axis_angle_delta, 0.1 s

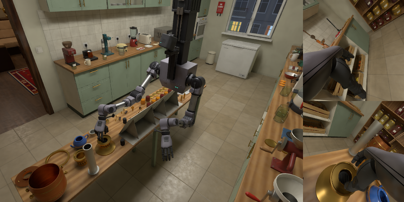R 729 -191 137, 1 2 -100, 86 51 2, 63, tips 15 8 124, 24 87 126, 5 85 126, -11 40 67, -27 38 60. L 540 286 137, 4 25 -97, -83 -53 -17, 96, tips 15 12 123, 26 -105 124, 5 -106 125, -16 -106 122, -40 -102 103. Base. Camera 1229 675 1117, -66 -51 -55, -63 77 4

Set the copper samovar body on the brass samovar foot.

right position: 0.0 0.0 0.0; gripper: 9.4; thumb: 0.0 -1.8 0.0; index: 0.2 1.7 -0.1; middle: 0.0 1.7 0.0; ring: -0.1 3.0 4.7; little: -0.2 1.5 3.9
left rotation: -0.90 -0.20 -0.39 0.2
